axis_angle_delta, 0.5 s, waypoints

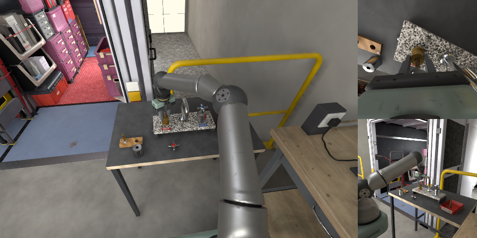R 683 115 109, 0 0 -100, 47 -88 0, 34. Base. Head -8 44. Camera 14 138 735, 71 -11 -70, -15 -99 0

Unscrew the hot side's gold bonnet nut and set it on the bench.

position: 0.0 0.0 2.6; rotation: 0.00 0.01 -1.00 1.7; gripper: 0.0
base: 0.0 0.0 0.0
